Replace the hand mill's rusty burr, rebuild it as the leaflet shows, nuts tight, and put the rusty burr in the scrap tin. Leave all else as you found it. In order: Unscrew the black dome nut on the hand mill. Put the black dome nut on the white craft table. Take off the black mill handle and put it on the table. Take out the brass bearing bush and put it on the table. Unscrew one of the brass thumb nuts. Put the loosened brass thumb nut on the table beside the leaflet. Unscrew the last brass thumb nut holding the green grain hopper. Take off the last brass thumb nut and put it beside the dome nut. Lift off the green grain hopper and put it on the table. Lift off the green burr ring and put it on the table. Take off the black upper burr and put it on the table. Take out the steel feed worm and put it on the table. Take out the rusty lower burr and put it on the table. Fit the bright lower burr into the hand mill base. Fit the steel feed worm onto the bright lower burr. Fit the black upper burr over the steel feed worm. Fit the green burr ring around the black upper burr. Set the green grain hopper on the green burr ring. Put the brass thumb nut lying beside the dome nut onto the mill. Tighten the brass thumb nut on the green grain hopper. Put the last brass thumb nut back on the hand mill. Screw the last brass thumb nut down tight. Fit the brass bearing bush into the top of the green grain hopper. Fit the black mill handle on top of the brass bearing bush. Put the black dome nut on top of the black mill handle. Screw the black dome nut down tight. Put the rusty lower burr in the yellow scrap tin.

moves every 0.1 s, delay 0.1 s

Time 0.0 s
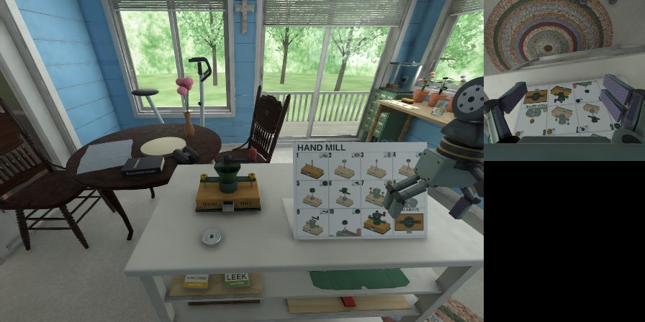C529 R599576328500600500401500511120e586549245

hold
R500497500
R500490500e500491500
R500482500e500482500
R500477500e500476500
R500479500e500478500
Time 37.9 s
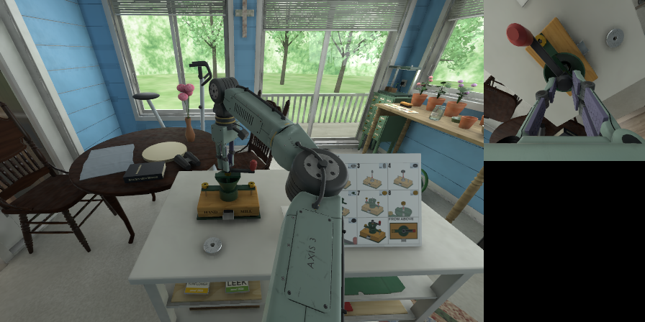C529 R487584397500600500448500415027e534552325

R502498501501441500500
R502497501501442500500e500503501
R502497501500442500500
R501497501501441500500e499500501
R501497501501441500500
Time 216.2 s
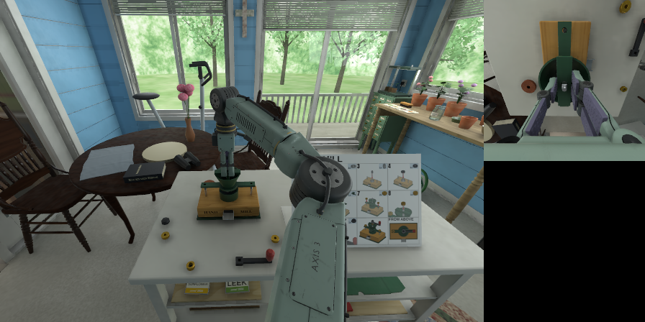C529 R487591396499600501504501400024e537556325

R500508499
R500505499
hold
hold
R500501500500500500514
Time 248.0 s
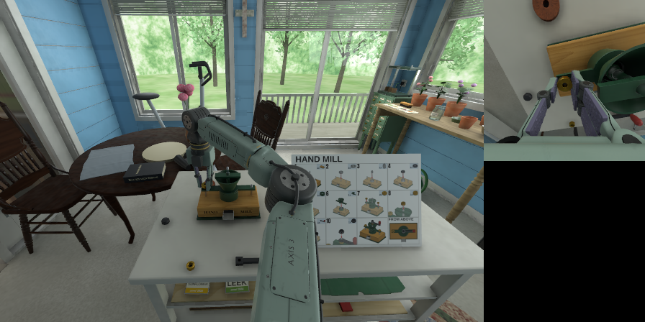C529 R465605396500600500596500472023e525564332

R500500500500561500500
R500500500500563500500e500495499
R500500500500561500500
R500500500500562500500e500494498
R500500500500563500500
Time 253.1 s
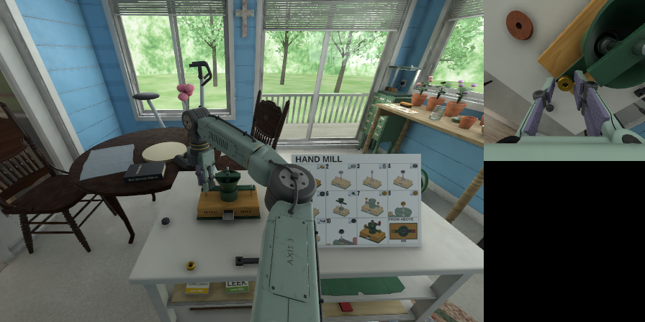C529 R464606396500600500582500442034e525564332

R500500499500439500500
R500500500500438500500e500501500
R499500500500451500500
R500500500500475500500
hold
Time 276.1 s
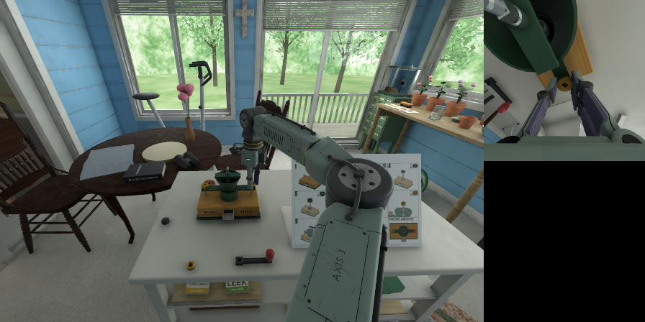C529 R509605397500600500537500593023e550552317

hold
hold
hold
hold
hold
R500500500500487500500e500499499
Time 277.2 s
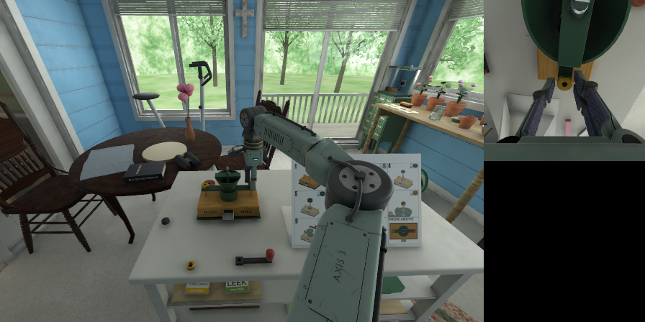C529 R509605397500600500475500597034e550554317

R500500501500438500500e501507502
R500500500500438500500
R500500500500439500500e500506503
R500500500500439500500
R500500501500438500500e499505502
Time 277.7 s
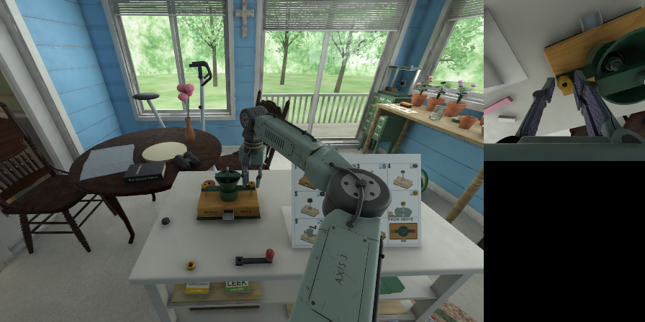C529 R509605397500600500402500522034e551558318

R500500501500438500500
R500500500500438499500e499504502
R499500500500439500500
R499500500500438500500e500503501
R499501500500439500500
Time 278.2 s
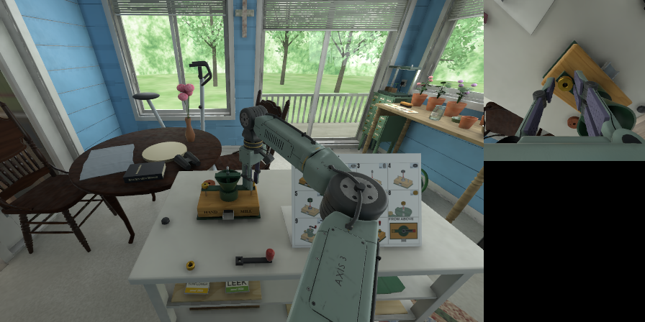C529 R509604397500600500436500423033e551561319

R500500500500438500500e500503501
R500500500500438500500
R500500500500439500500e500504501
R499501500500438500500
R499500500500438500500e500502500
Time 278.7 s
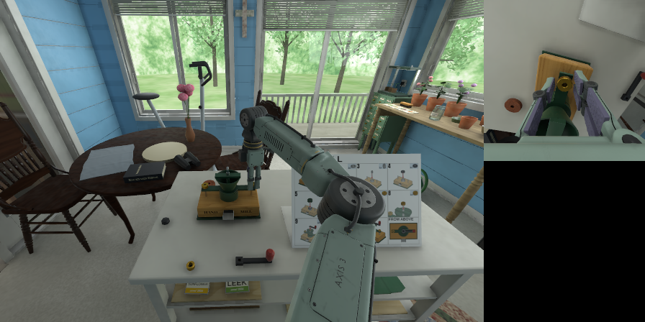C529 R509605397500600500538500407034e551564320

R499500500500438500500
R500500500500439500500e500502500
R500500500500439500500
R501500500500451500500
R500500499500474500500
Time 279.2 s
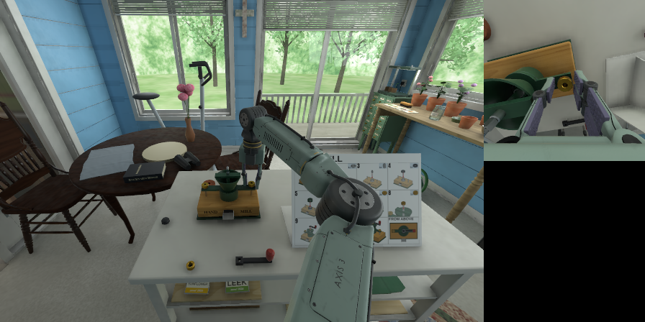C529 R509605397500600500600500491034e551565320

R500500500500493500500
R500500500
R500500500
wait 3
R500501500
hold
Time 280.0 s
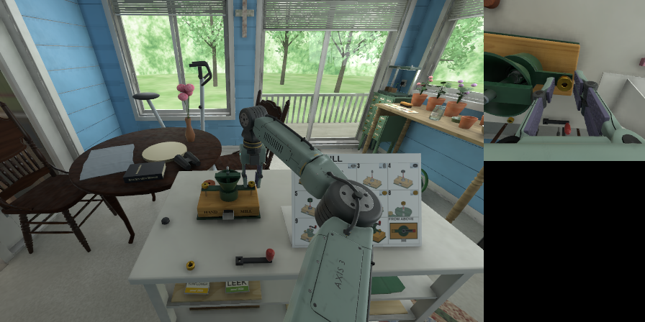C529 R509605397500600500599500514034e551566321

hold
hold
R500500500500500500466
hold
hold
hold
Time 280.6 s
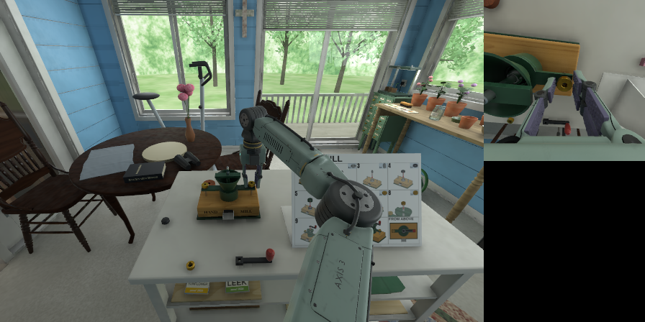C529 R509605397500600500599500514027e551566321

hold
hold
hold
hold
R501500500500513500500e500496500
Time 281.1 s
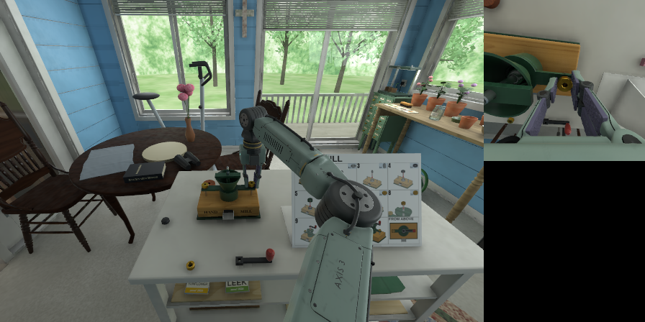C529 R509605397500600500599500514024e551566321

R501500500500536500500
R501500500500555500500e500496500
R501500500500561500500
R501500500500562499500e500494498
R501500500500562499500
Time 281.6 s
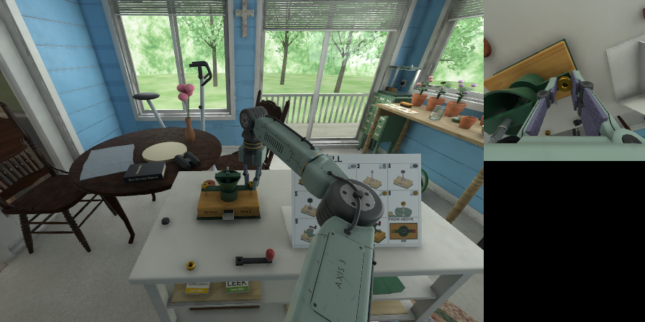C529 R509605397500600500588500452023e551565320

R501500500500562500500e500495499
R501500500500562500500
R501500500500561500500e499494500
R501500500500562500500
R501500500500563500500e500492498
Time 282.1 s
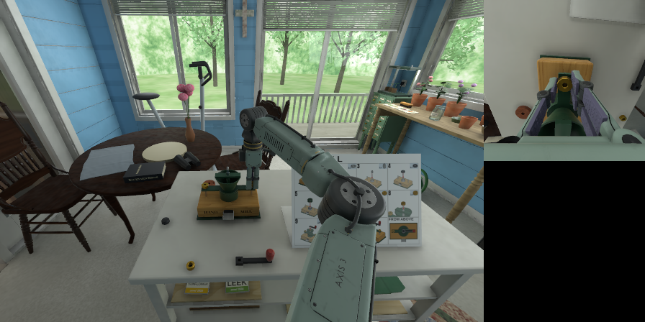C529 R509605397500600500498500400023e551563320

R501500500500563500500
R500500500500562500500
R500500500500561500500e499494499
R500500500500562500500
R500500500500562500500e499492498
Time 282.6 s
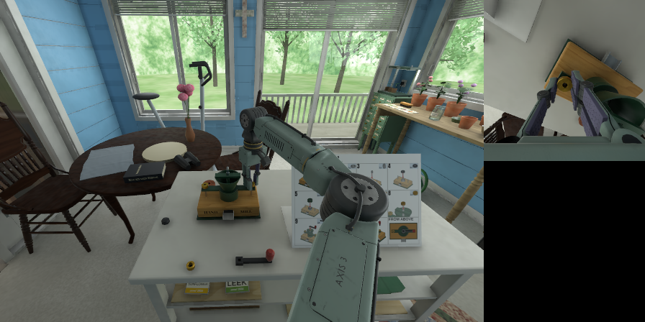C529 R509605397500600500410500456023e551561319

R500500500500562500500
R500500500500561500500e499492498
R500500500500563500500
R500500500500563500500e499491497
R500500500500562500500
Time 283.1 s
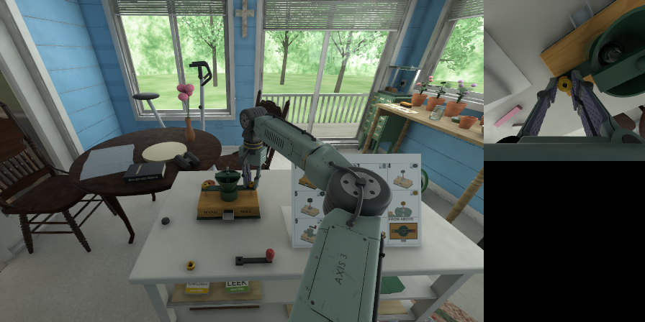C529 R509605397500600500420500559023e551557318

R500500500500562500500e498490498
R500500500500562500500
R500500500500562500500e497490498
R500500500500549500500
R500500500500527500500
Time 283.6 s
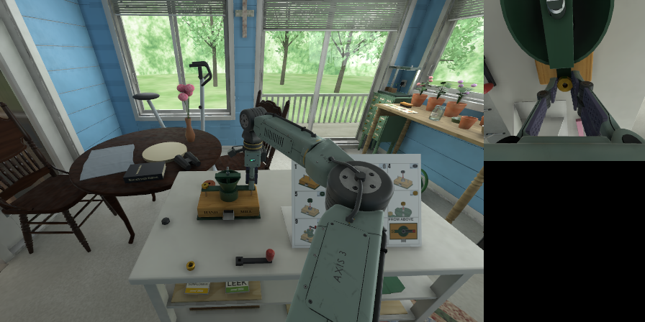C529 R509605397500600500515500599023e550553317

hold
hold
hold
R501500500500500500510
hold
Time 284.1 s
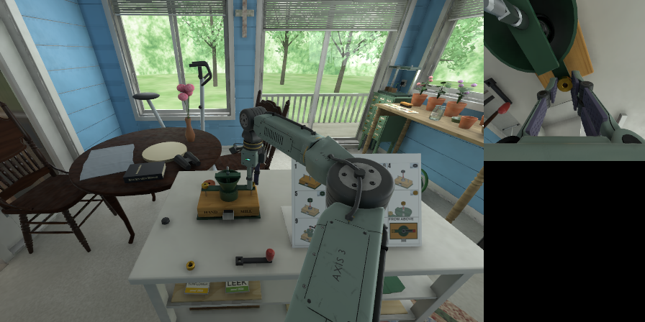C529 R509605397500600500538500593023e550552317

hold
hold
R499500500500487499500
R500500500500463500500e501504502
R500500500500446500500
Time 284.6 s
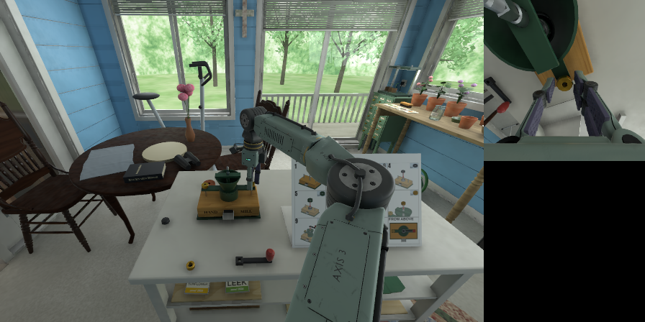C529 R509605397500600500532500595034e550552317

R501500500500439500500e502508502
R500500500500438500500
R500500500500437500500e501508503
R500500501500439500500
R500500500500438500500e500506503
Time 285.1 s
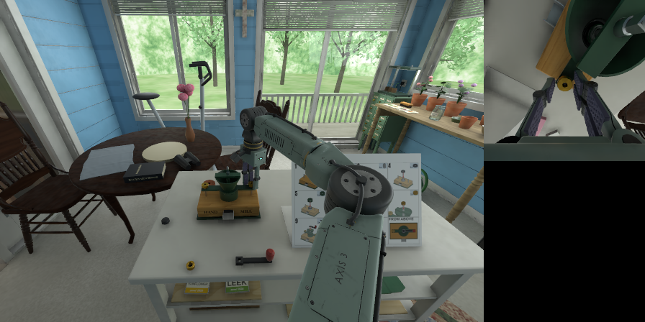C529 R509605397500600500444500583034e551556318

R500501500500437500500
R500500501500438500500e500505501
R500500501500440499500
R500500500500438499500e499504502
R500501500500438500500
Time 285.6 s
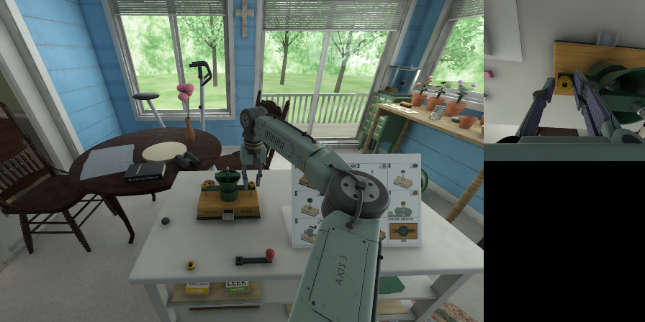C529 R509605397500600500402500478034e551560319

R500500500500437500500e500505502
R499500500500439500500
R499500500500439500500e499503502
R500500501500438500500
R500499501500439500500e500502500
